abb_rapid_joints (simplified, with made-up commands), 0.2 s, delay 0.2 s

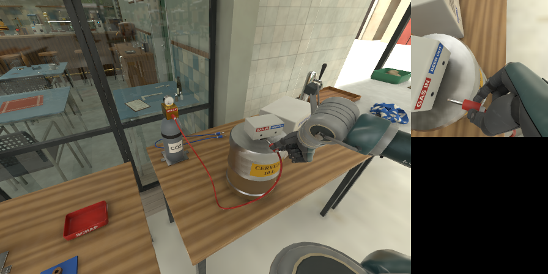R joints 79 136 -73 133 -103 72 -41, 260 -525 315, 71 8 -70, -39 -79 -48, 3, tips 17 34 124, 17 59 125, 7 45 63, -10 43 56, -22 42 51. Torso joints 730. Base. Head -44 36. Camera 111 -66 668, 58 -56 -58, -70 -72 0
MoveAbsJ [79.5,135.6,-72.7,132.8,-103.3,71.5,-40.8], v10, fine, tool0;
g_MoveTo 2.7;
Set_thumb [16.9,34.4,123.8];
Set_index [16.7,59.0,125.5];
Set_middle [6.6,45.2,62.7];
Set_ring [-10.3,43.2,55.5];
Set_little [-22.0,41.8,50.6];
Set_torso [729.8];
Set_base [0.0,0.0,0.0];
Set_head [-44.1,35.7];

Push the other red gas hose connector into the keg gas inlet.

MoveAbsJ [78.6,131.8,-71.4,129.8,-102.9,73.4,-41.0], v80, fine, tool0;
g_MoveTo 0.0;
Set_thumb [20.3,61.2,112.8];
Set_index [20.6,32.7,112.6];
Set_middle [6.6,44.6,63.0];
Set_ring [-10.1,42.6,55.6];
Set_little [-21.5,41.8,50.5];
Set_torso [729.0];
Set_base [0.2,-0.1,0.0];
